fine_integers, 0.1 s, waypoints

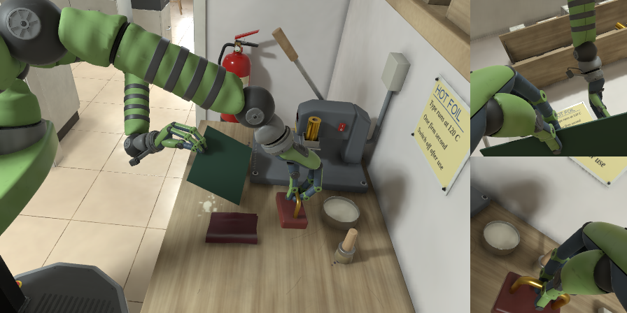R 808 40 180, 0 0 -100, 100 3 0, 0, tips 15 34 147, 22 47 145, 6 47 144. L 566 222 141, 93 -33 -14, -13 4 -99, 0, tips 14 -34 146, 23 -47 143, 6 -48 144. Camera 699 -540 722, -4 79 -61, 100 9 5
80813,3953,17957,21818,22543,-20,0,1455,3360,14723,2238,4731,14463,622,4728,14364,56606,22183,14071,-11146,15695,-13718,0,1365,-3360,14606,2257,-4733,14309,614,-4813,14375

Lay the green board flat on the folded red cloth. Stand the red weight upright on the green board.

80810,3978,18350,21869,22477,-2,0,1690,4975,14496,1910,3164,13715,576,4083,13988,58156,17285,13452,-11151,15699,-13705,0,1443,-4995,14435,2012,-3678,13770,549,-4120,13984
